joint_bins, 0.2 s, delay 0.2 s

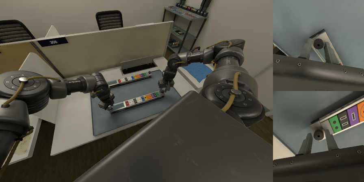R joints 79 77 -107 111 -65 -12 153, 356 -506 64, 0 0 -100, 51 86 0, 35. L joints 91 -17 -125 73 -56 10 -147, 483 -71 65, 0 0 -100, 50 -87 0, 33. Torso joints 739. Base. Head -36 53. Camera 110 -45 686, 49 -36 -80, -59 -81 0

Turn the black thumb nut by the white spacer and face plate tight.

128 128 128 129 127 128 91 76 124 131 136 126 120 123 161 91 128 128 128 128 128 128
